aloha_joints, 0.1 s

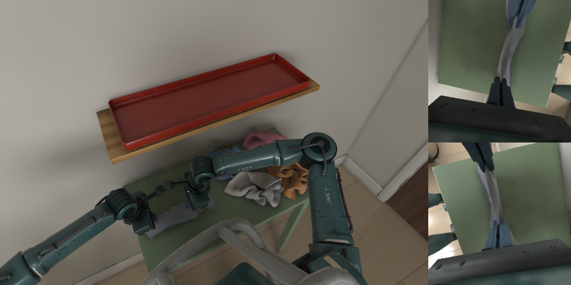R joints 108 31 -105 107 -80 65 -16, 451 -47 84, 14 24 -96, 99 -3 14, 3. L joints 103 37 -100 109 94 -69 -22, 458 74 80, 17 -24 -96, -98 4 -19, 3. Torso joints 251. Base. Camera 53 44 836, 60 -29 -75, -44 -90 -1
[1.799, 0.646, -1.738, 1.899, 1.644, -1.199, -0.383, 0.02, 1.889, 0.547, -1.829, 1.860, -1.400, 1.139, -0.276, 0.03, 0.251, 0.000, 0.000, 0.000]

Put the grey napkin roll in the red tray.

[1.818, 0.655, -1.734, 1.931, 1.608, -1.195, -0.332, 0.01, 1.908, 0.555, -1.824, 1.880, -1.425, 1.138, -0.278, 0.01, 0.251, 0.000, 0.000, 0.000]
